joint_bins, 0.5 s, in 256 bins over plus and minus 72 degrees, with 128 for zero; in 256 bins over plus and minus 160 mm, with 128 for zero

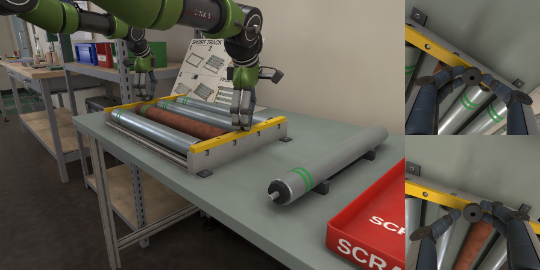R joints -9 2 80 14 -44 158, 527 -129 902, -1 0 -100, -91 -42 1, 33, tips 0 -29 145, 12 21 147, -12 22 146. L joints 13 4 78 -14 -44 -158, 529 341 902, 0 0 -100, 88 47 -1, 28, tips 0 24 145, 12 -21 146, -12 -21 146. Torso joints 841. Base. Camera 16 -572 1111, 61 72 -34, 76 -65 -3

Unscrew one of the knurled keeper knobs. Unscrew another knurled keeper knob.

128 128 129 128 128 129 17 128 156 117 128 110 120 128 109 120 128 127 129 128 128 128 19 128 111 118 128 142 121 128 142 121 128 128 128 128
